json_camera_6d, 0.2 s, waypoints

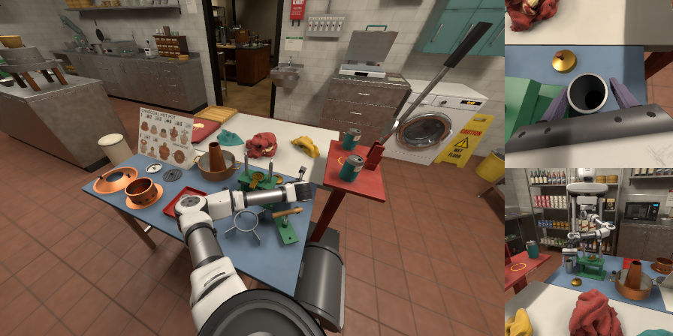R 189 98 810, 8 7 99, 99 7 -8, 74. Base. Head 7 41. Camera 675, 0 -76 -66
{"arm": {"position": [0.189, 0.098, 0.810], "rotation": [0.078, -0.995, 0.069, 0.994, 0.073, -0.081], "gripper": 0.074}, "base": [0.000, 0.000, 0.000], "head": [0.123, 0.715]}

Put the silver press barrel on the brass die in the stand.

{"arm": {"position": [0.188, 0.099, 0.809], "rotation": [0.078, -0.995, 0.069, 0.994, 0.073, -0.081], "gripper": 0.043}, "base": [0.000, 0.000, 0.000], "head": [0.123, 0.715]}
